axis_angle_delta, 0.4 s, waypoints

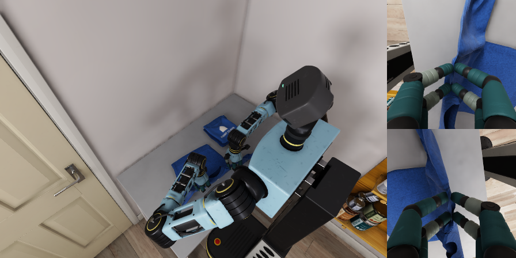R 264 -67 145, -7 4 -100, -95 29 8, 0, tips 19 -9 129, 19 6 128, -19 8 128, -19 -8 128. L 299 141 145, -11 -2 -99, 99 2 -11, 0, tips 19 11 129, 19 -5 127, -19 -7 128, -19 7 128. Base. Camera -25 480 1146, 48 -44 -76, -69 -72 -2

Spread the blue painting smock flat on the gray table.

right position: 0.4 -0.2 0.3; rotation: -0.18 -0.40 0.90 9.6; thumb: 0.0 1.7 -0.8; index: 0.0 -2.3 -1.4; middle: 0.0 -2.5 -1.5; ring: 0.0 2.5 -1.5
left position: -0.1 0.5 0.2; rotation: 0.07 -0.59 -0.81 10.1; thumb: 0.0 -1.8 -0.9; index: 0.0 2.0 -1.2; middle: 0.0 2.4 -1.5; ring: 0.0 -2.5 -1.5
base: 0.0 0.0 0.0
